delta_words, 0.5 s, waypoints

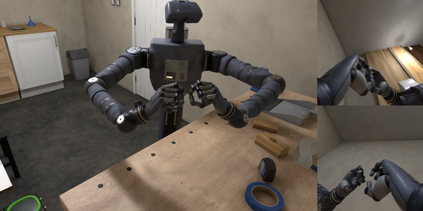R 102 329 655, 100 2 -5, 1 -100 -5, 7, tips 18 31 106, 18 63 108, 6 43 74, -10 40 66, -21 39 60. L 113 328 686, -99 3 -13, 2 100 7, 2, tips 18 -34 106, 18 -56 108, 6 -45 63, -10 -43 56, -22 -42 51. Camera 609, 2 48 88, 100 -4 0

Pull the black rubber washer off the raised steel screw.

R right 25 near 1 tipaway 1 open 1t500500500i500500500m499500501r500500500l500500500 L right 0 cw 2 close 2t501493497i501507496m500500500r500500500l500500500
